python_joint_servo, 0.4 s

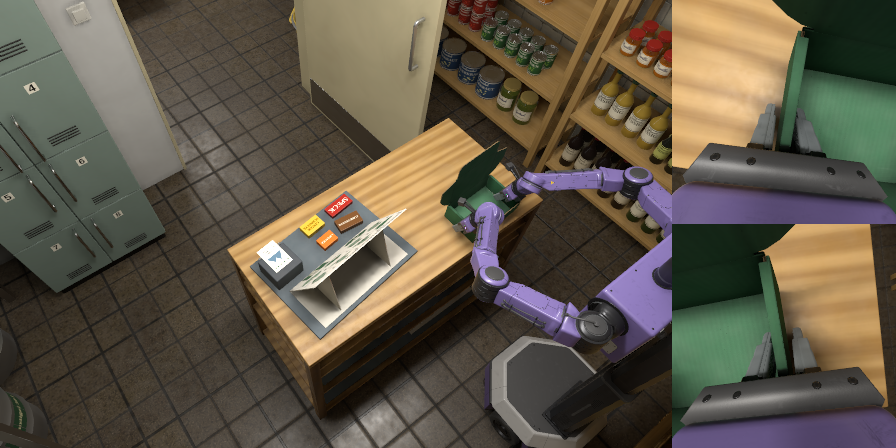R joints 75 27 91 77 34 77 33, 650 -112 886, 46 0 -89, 5 -100 2, 26. L joints 87 26 73 80 45 70 48, 638 118 886, 46 4 -89, 4 -100 -2, 26. Torso joints 779. Base. Camera 43 1091 2583, 44 -30 -85, -58 -81 -2
right.servo_j([1.307, 0.470, 1.583, 1.350, 0.585, 1.342, 0.579])
right.gripper.move(0.026)
left.servo_j([1.525, 0.462, 1.269, 1.405, 0.779, 1.225, 0.843])
left.gripper.move(0.026)
torso.move(0.779)
base.move(0.000, 0.000, 0.000)

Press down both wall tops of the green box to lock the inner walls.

right.servo_j([1.299, 0.433, 1.536, 1.319, 0.494, 1.330, 0.634])
left.servo_j([1.515, 0.410, 1.217, 1.368, 0.691, 1.236, 0.898])
torso.move(0.777)
